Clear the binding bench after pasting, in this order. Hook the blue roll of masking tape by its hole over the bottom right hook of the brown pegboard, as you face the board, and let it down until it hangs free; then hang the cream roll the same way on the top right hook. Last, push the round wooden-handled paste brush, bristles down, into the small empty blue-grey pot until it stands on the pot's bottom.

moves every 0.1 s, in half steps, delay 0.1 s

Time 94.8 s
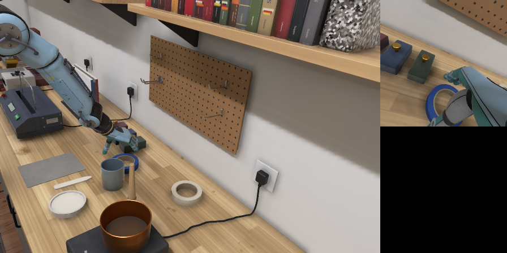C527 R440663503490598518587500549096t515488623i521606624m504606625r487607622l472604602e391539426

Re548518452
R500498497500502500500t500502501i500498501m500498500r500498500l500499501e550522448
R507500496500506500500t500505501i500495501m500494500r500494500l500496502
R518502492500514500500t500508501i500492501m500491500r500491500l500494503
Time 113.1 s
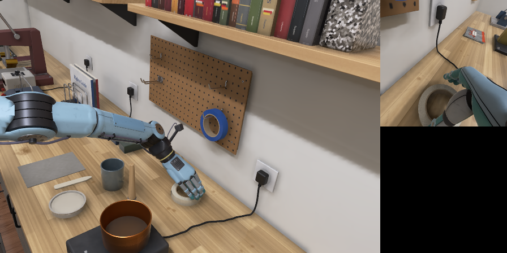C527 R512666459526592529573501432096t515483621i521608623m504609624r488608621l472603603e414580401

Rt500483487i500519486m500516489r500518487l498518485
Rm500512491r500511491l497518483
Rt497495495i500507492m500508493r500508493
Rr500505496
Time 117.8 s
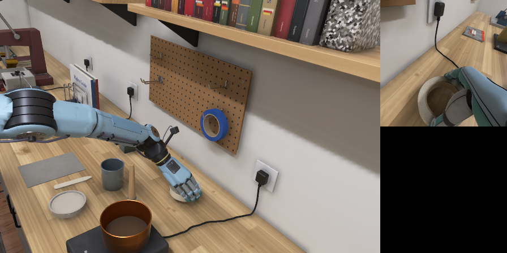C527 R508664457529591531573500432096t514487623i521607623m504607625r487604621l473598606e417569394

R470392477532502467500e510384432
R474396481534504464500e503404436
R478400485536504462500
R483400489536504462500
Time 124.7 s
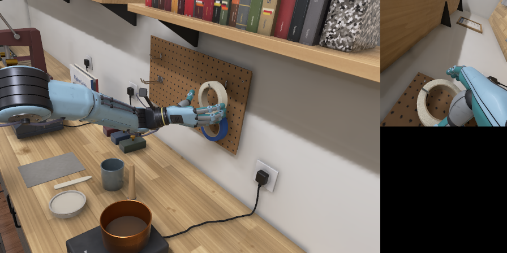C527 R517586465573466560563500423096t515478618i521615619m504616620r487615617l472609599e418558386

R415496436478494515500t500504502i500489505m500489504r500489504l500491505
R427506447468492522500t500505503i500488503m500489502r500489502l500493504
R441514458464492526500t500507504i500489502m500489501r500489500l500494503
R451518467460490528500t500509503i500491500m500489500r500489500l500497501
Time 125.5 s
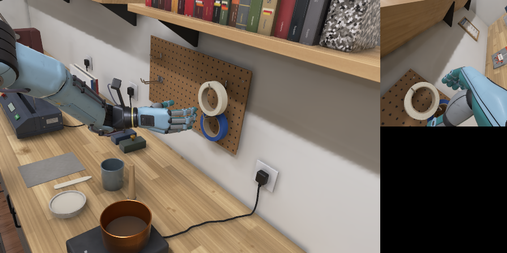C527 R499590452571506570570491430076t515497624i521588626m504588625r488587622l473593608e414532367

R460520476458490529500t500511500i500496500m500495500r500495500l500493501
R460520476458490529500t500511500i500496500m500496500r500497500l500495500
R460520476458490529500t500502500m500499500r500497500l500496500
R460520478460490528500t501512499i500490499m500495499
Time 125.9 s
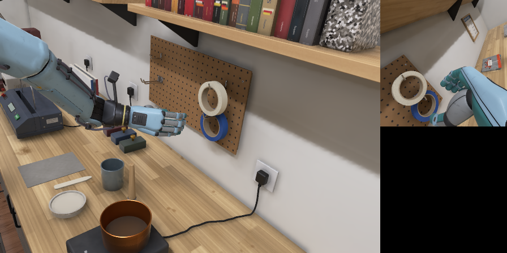C527 R492595448564532570576488436056t515510624i521581626m504580625r488581622l473584609e408520364

R463520478461490529500t500501500i500499500m500499500
R463522478460490531500t500501500i500501500
R463520478458490529500t500499500
R461522480458490529500
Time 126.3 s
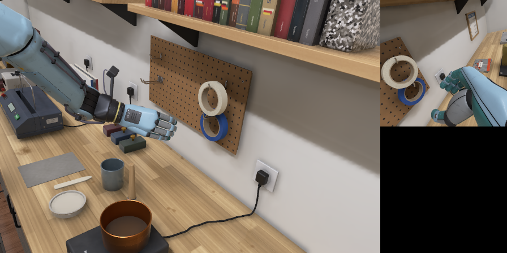C527 R487600444554556563581487443051t515513624i521578625m504579625r488580622l473582609e402511365

R463522478458490529500
R464522480458490529500
R464522480458490529500
R464522480458490529500
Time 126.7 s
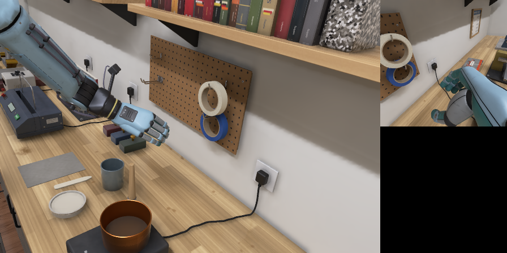C527 R480605440540576551586488450050t515514624i521579625m504579625r488580622l473582609e396504370

R464522482458490529500e474476530
R464524482460490531500
R464524482460490531500
R464524482458490529500
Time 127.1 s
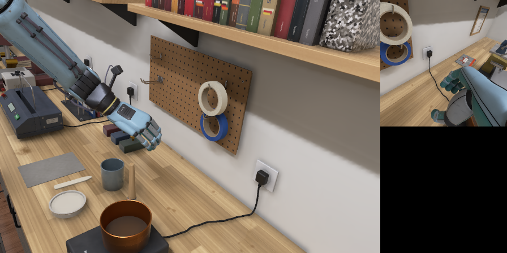C527 R475609437524591534590492457050t515514624i521579625m504579625r488580622l473582609e393501374

R464528482460490528500
R466538484464492526500
R471552487469492523500
R479556491478494518500
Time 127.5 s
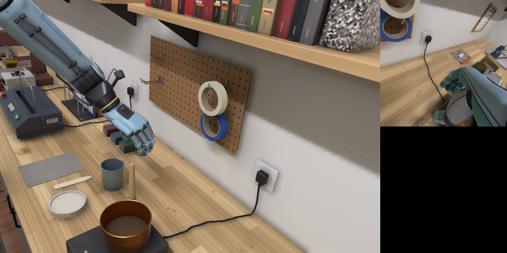C527 R469615433509599515593498463050t515514624i521579625m504579625r488580622l473582609e394503377

R486550495
R491534497493498504500
R496516499
hold
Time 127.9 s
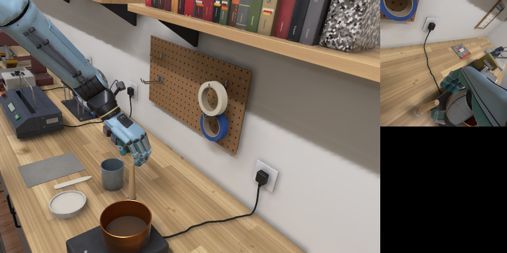C527 R467622432502600507594500465050t515514624i521579625m504579625r488580622l473582609e397507379

hold
hold
R496516499
R493536499
R493556499499502499500
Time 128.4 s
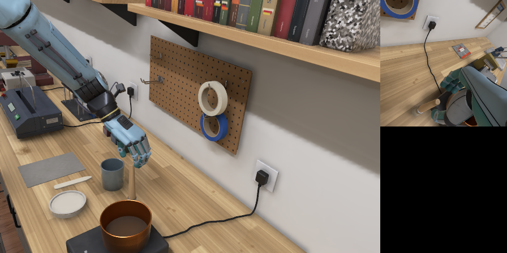C527 R466624432502600507594500465050t515514624i521579625m504579625r488580622l473582609e397508379

R494566500
R496566499
R497556500
R497538500
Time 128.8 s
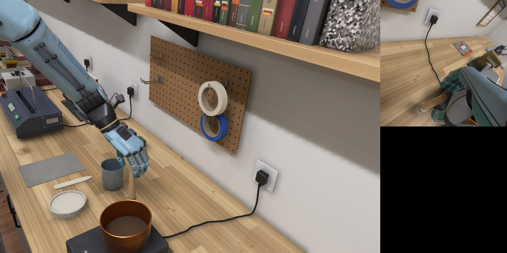C527 R466634432503600506593500464050t515514624i521579625m504579625r488580622l473582609e401514382

hold
hold
hold
hold
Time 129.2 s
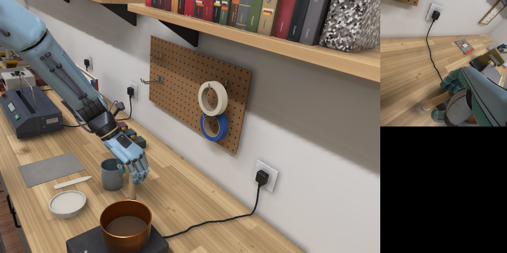C527 R466638432503600506593500464050t515514624i521579625m504579625r488580622l473582609e402515383

Rt500504500i500496500m500497500r500496500l500498500
Rt500507500i500493500m500493500r500493500l500494500
Rt500510500i500490500m500490500r500490500l500491500
Rt500511500i500489500m500489500r500489500l500489500
Rt500510500i500489500m500489500r500489500l500489500
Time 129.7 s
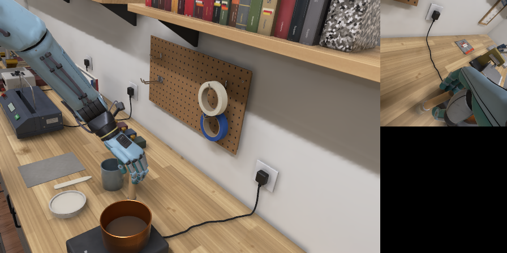C527 R466638432503600506593500464034t515522624i521571626m504571625r488572622l473575609e402515383

Rt500510500i500489500m500489500r500489500l500489500
Rt500510500i500494500m500495500r500494500l500492500
Rt500503500i500495500m500495500r500494500l500495500
Rt500499500i500498500m500499500l500496500
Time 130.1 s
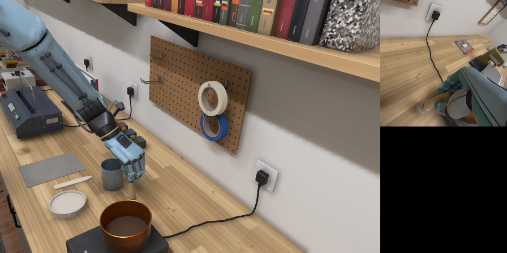C527 R466638432503600506593500464012t515533625i521560626m504560625r488560622l472562609e402515383

Rt500504498i500495498m500497499r500494500l500494500
Rt501512496i499493497m500497498
Rt501517494i499492497m500496498
R497488500
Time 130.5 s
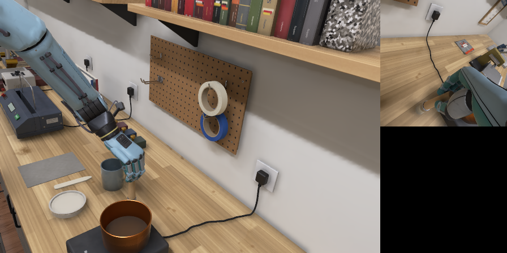C527 R466638432503600506593500464009t515534624i521557625m504559625r488555622l472556610e402515383

R494472503i500492497m501495498r500499500l500499500
R493446507i500491497
R489418512t501513496
R484396523
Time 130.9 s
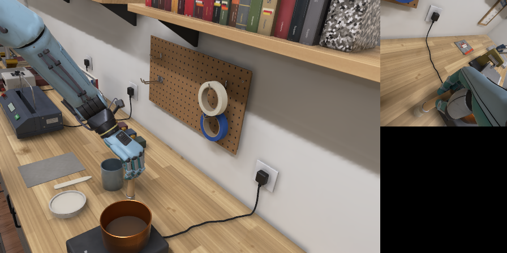C527 R465633433503600506593499464008t515535623i522557625m504559625r488553622l472555610e400512382

R473380537
R458386559
R444402579
R433428596501498501500
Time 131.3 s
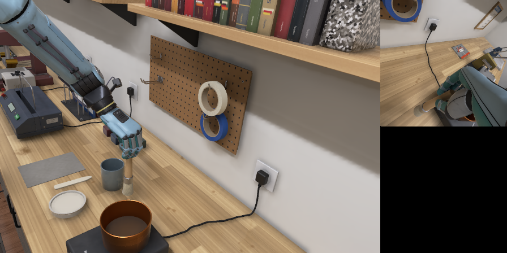C527 R461616439503600506593499464008t515535623i522557625m504559625r488553622l472555609e392502382

R426454609e470488554
R425474611e476500563
R426488607
R437496589
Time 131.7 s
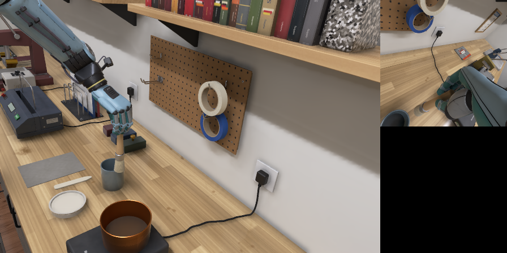C527 R451609455503600507594500465008t515535623i522557625m504559625r488553622l472555609e388501391

R451498569
R467498546
hold
hold
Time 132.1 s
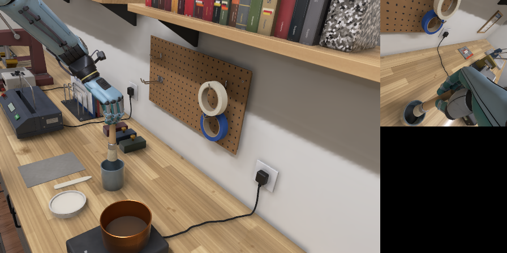C527 R443608466503600507594500465008t515535623i522557625m504559625r488553622l472555609e387503397

hold
Rt502513496m500493497
hold
R497500500
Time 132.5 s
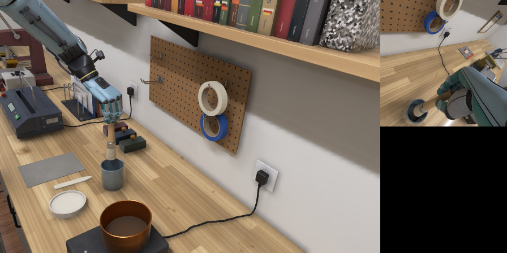C527 R443609467502600507594500465007t516535623i522557625m504559625r488553622l472555609e387503397

R496510502497500497500
R494524506494500494500
R494544506493500490500
R494562506494500492500
